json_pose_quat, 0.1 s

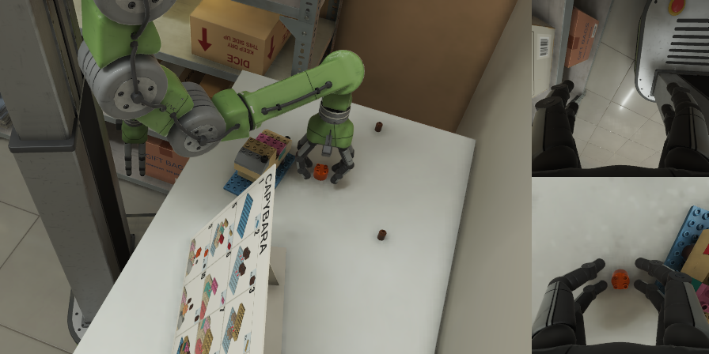R 417 -78 839, -4 -14 -99, -97 25 0, 42, tips 18 -29 147, 18 29 147, -18 29 146, -18 -29 146. L -25 261 525, -8 13 -99, -1 -99 -13, 126, tips 18 74 147, 18 -74 147, -18 -74 147, -18 74 147. Base. Camera 172 -843 1815, 10 61 -79, 99 -8 6
{"right": {"position": [0.417, -0.078, 0.839], "rotation": [0.057, 0.611, -0.788, 0.043], "gripper": 0.042, "thumb": [0.018, -0.029, 0.147], "index": [0.018, 0.029, 0.147], "middle": [-0.018, 0.029, 0.146], "ring": [-0.018, -0.029, 0.146]}, "left": {"position": [-0.025, 0.261, 0.525], "rotation": [0.063, -0.997, 0.000, 0.038], "gripper": 0.126, "thumb": [0.018, 0.074, 0.147], "index": [0.018, -0.074, 0.147], "middle": [-0.018, -0.074, 0.147], "ring": [-0.018, 0.074, 0.147]}, "base": [0.000, 0.000, 0.000]}

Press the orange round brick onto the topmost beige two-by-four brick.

{"right": {"position": [0.417, -0.079, 0.831], "rotation": [0.056, 0.611, -0.789, 0.043], "middle": [-0.018, 0.028, 0.146]}}
